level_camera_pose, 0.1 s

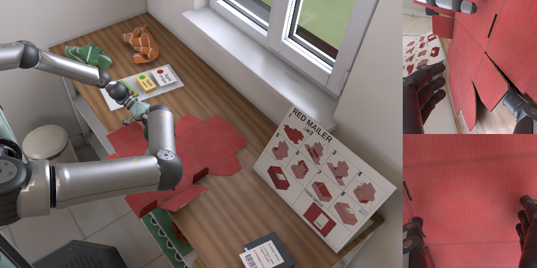R -153 1138 784, -2 100 3, -61 -3 80, 126, tips 0 -81 143, 23 78 144, 0 79 144, -23 78 144. L -165 1122 977, 74 45 -50, -38 89 25, 73, tips 0 46 145, 23 -45 147, 0 -45 147, -23 -45 147. Base. Camera 1176, 0 76 65, 100 0 0
R462784446498600503439497580126t500500500i500500500m500500500r500500500 L459780494574545450462589525073t500500500i500500500m500500500r500500500 B500500500

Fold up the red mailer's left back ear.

R462790446500600501439499579126m500499500 L459780494574545450462589525074t500501500m500499500
